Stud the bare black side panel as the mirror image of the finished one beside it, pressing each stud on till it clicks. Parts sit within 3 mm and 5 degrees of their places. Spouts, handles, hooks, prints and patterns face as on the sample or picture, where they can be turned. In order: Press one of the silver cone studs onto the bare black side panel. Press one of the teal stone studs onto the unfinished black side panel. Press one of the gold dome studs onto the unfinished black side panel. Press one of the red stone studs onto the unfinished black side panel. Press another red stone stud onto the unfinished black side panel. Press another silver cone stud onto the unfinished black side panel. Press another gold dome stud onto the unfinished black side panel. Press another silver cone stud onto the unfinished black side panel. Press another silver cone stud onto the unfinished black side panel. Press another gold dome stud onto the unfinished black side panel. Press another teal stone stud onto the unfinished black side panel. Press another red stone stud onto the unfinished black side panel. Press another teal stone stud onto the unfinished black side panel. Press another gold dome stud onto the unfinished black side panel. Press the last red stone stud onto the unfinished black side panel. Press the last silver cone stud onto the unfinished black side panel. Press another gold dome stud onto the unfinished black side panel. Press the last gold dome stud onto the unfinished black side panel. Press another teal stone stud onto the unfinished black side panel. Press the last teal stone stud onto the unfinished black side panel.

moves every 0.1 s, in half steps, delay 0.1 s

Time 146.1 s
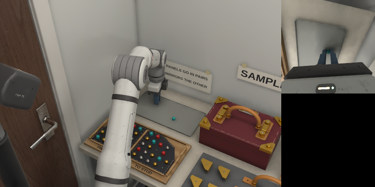C540 R505759538500600501531499595013e483656459

hold
R500490497
R500468497498502501500
R499452477500504500500
R500448445500508500500
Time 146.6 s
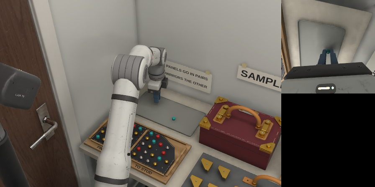C540 R505755537500600500532500595013e483655458

R498458412500510500500
R497476396500512500500
R496492392498512501500
R495498390498510501500
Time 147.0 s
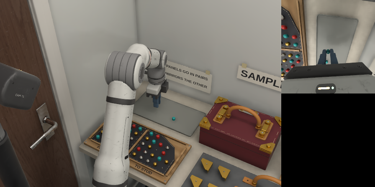C540 R504748519500600501539499592013e481643444

R496500389499510498500
R496500389499512498500
R496500389498512501500
R496500389498510501500
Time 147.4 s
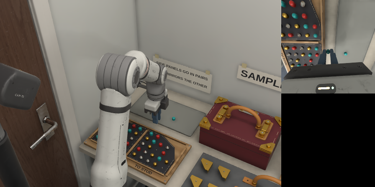C540 R503748496500600501546499589013e478633427

R498500394500510500500
R497502399499510498500
R497504418497508500500
R497506442497506500500
